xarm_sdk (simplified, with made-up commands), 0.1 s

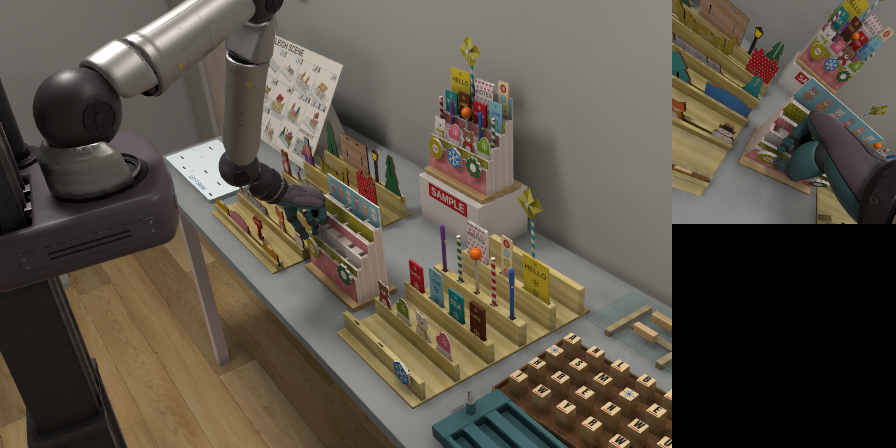R 427 269 107, 6 0 -100, 99 9 6, 1, tips 15 34 125, 16 56 127, 7 44 72, -10 41 63, -21 39 57. Base. Camera 81 -1037 917, 25 82 -51, 92 -36 -13
arm.set_servo_cartesian([426.6, 268.6, 106.8, 176.8, 0.0, 95.4])
arm.set_gripper_position(7)
arm.move_thumb(15.1, 34.2, 124.6)
arm.move_index(16.1, 56.4, 126.9)
arm.move_middle(6.5, 43.6, 71.5)
arm.move_ring(-9.9, 41.0, 62.6)
arm.move_little(-21.3, 39.3, 57.1)
base.move(0.0, 0.0, 0.0)

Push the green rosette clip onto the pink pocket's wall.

arm.set_servo_cartesian([421.2, 241.4, 127.0, 176.8, 0.0, 95.4])
arm.set_gripper_position(68)
arm.move_thumb(15.3, 30.8, 124.8)
arm.move_index(15.1, 62.4, 125.9)
arm.move_middle(6.5, 43.6, 74.2)
arm.move_ring(-9.9, 41.0, 64.6)
arm.move_little(-21.2, 39.6, 58.9)
base.move(-0.2, 0.0, 0.0)
